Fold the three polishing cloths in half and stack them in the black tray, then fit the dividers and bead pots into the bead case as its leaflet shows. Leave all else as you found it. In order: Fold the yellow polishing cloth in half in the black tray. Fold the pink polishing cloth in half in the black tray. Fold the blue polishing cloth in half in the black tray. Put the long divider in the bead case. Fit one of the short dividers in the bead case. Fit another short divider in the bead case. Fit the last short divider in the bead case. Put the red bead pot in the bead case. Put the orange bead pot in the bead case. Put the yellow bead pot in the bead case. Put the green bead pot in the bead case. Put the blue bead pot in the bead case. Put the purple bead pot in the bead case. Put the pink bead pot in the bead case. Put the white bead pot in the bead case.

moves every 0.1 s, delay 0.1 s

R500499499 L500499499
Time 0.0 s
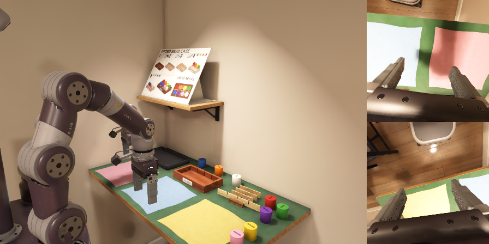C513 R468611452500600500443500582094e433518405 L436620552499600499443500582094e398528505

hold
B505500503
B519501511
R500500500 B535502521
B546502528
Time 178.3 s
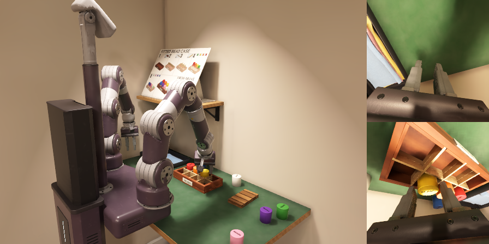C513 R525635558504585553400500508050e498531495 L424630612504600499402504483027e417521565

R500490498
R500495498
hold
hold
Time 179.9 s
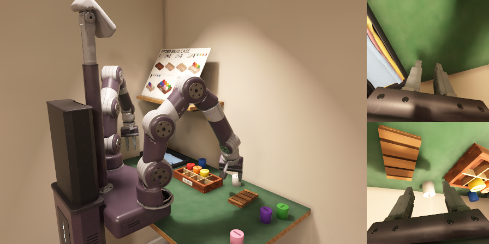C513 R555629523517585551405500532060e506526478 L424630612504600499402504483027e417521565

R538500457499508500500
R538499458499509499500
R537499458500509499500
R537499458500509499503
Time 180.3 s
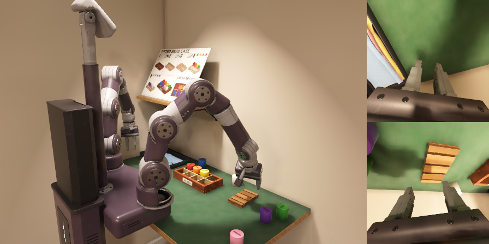C513 R570629506522585548410499543060e513529471 L424630612504600499402504483027e417521565

R535502460499508500500
R533504464499507500500
R530506470500506499500
R525508475500505499500
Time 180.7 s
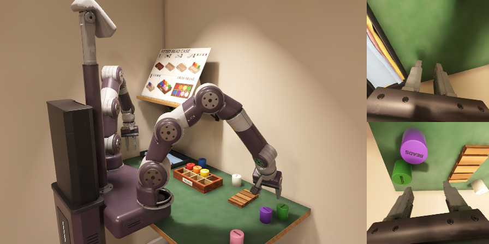C513 R585629490527585545415499552063e521533464 L424629612504600499402504483027e417521565

R519511484
R513514492499502500500
R507516499
R503516503500501499500
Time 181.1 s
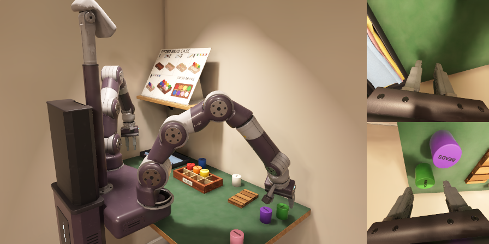C513 R594634483529585544417499556063e528538461 L424629612504600499402504483027e417521565

R502513503
R501509502
R500504501
hold
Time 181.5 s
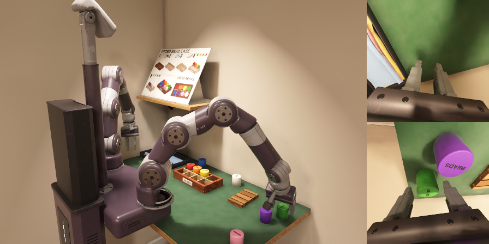C513 R595640484530585544418500557063e531542461 L424629612504600499402504483027e417521565

R499499500
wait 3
R499499500
hold
hold
R499499500500500500497
hold
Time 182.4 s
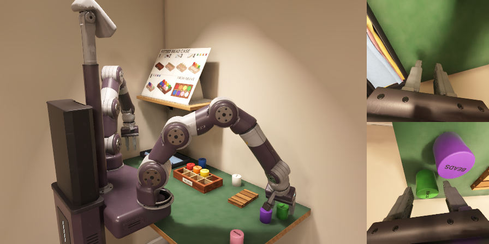C513 R595641484530585544418500557063e531542461 L424629612504600499402504483027e417521565

R499499500500500500497
hold
R499499500500500500497
hold
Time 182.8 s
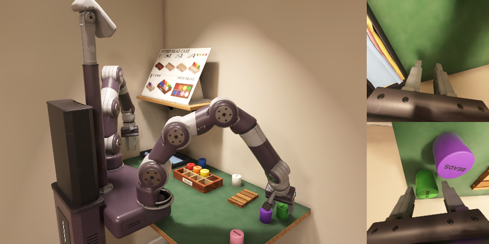C513 R595641484530585544418500557057e531542461 L424629612504600499402504483027e417521565

R499499499500500500497
hold
R499499500500500500497
hold
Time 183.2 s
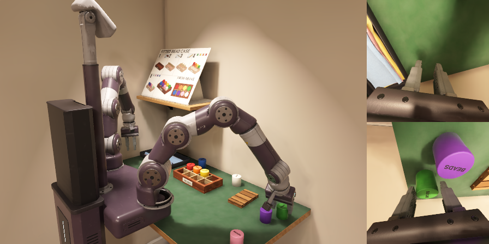C513 R595641484530585544418500557051e531542461 L424629612504600499402504483027e417521565

R499499500500500500497
hold
R500499499500500500497
hold
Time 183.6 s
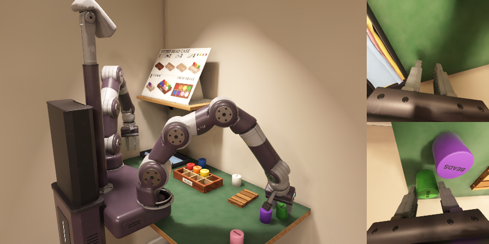C513 R595641484530585544418500557045e531542461 L424629612504600499402504483027e417521565

R499499500500500500497
R499499500
R499499500500500499497
hold
R499499499500500500500
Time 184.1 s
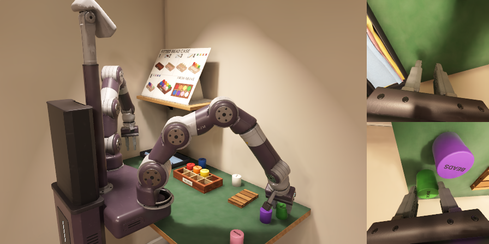C513 R595641484530585544418500557043e531542461 L424629612504600499402504483027e417521565

hold
hold
R499492501
R497486503
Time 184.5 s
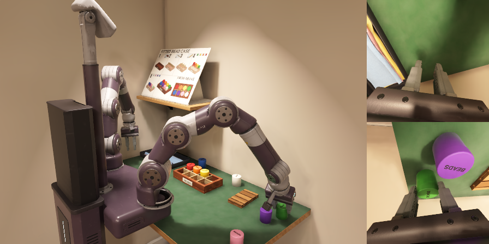C513 R595641484530585544418500557043e531542461 L424629612504600499402504483027e417521565

R492480509500498500500
R485478515500497500500
R478479523500495500500
R472483529500494500500
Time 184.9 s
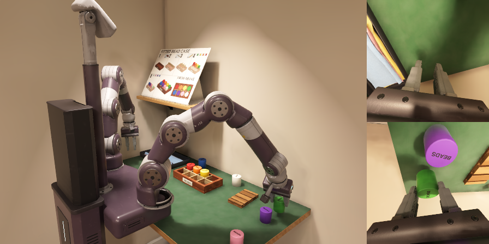C513 R592634488529585544416500555043e526537463 L424629612504600499402504483027e417521565

R467488534500492500500
R464492536501491500500
R463496537501490500500e485488515 Le500501500
R463497538500489500500
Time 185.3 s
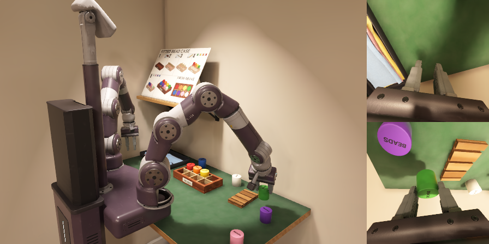C513 R579629501525585547411500546043e517531469 L424629612504600499402504483027e417521565

R463498538500489501500
R462499538500489501500
R462498538501489500500
R462498538501490500500
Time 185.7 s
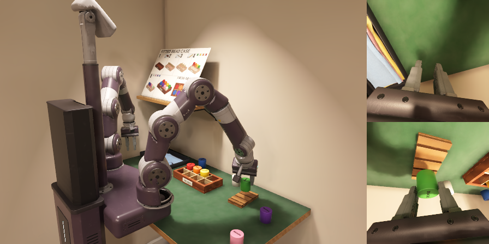C513 R563628517517585549405500532043e511527475 L424630612504600499402504483027e417521565

R462498538501490501500
R463499538500490501500
R467500535500491500500
R470501532501492500500
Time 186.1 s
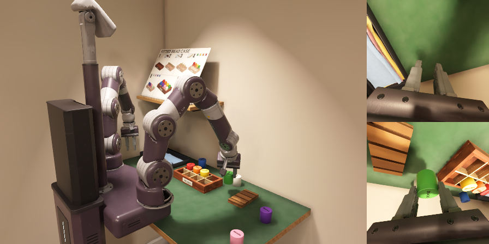C513 R548628533510585552402500519043e505526482 L424630612504600499402504483027e417521565

R473502529501494500500
R476503526501495500500
R482502521
R488501514500498501500
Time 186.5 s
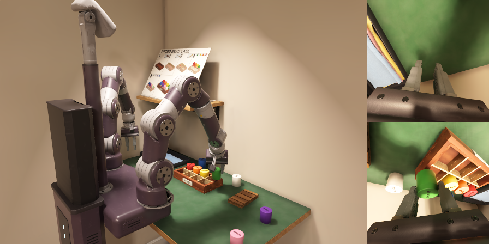C513 R536629546506585552400501510043e501527487 L424630612504600499402504483027e417521565

R493500507
R497500502501499500500
hold
hold
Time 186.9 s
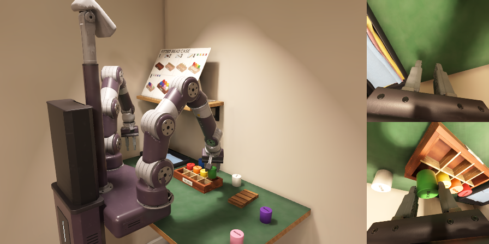C513 R533630550504585553400500508043e500527489 L424630612504600499402504483027e417521565

R501500498
R502503498
R502507498
R500510498
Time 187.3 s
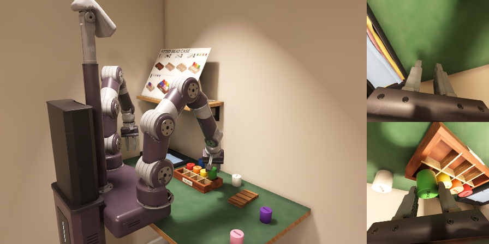C513 R533630550504585553400500508043e501528489 L424630612504600499402504483027e417521565

R499511499
R499512499
R500511499
R500508498
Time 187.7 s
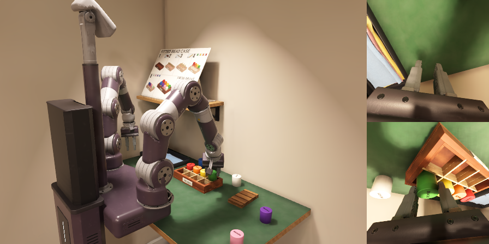C513 R533635550504585553400500508043e502531491 L424630612504600499402504483027e417521565

R499504498
R499501499
hold
hold
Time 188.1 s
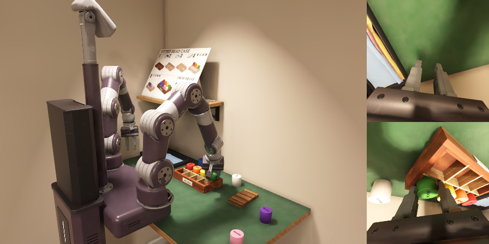C513 R533638549504585553400500508043e503533491 L424630612504600499402504483027e417521565

R500500499500500500507
hold
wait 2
R500498499
R500496500
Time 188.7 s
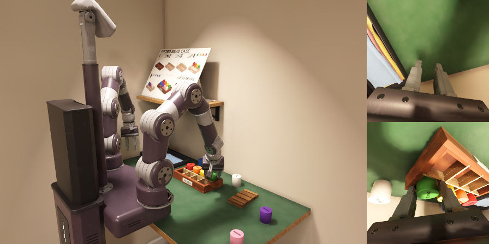C513 R533638549504585553400500508050e503533491 L424630612504600499402504483027e417521565

R499492499
R499489498
R500486497
R500484497
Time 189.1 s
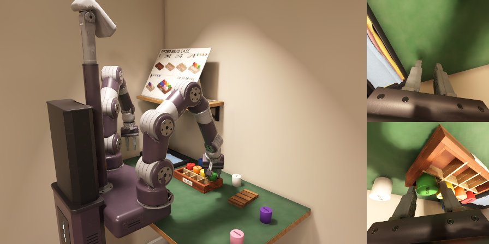C513 R533635549504585553400500508050e502531490 L424630612504600499402504483027e417521565

R500487497
hold
R500498499
hold
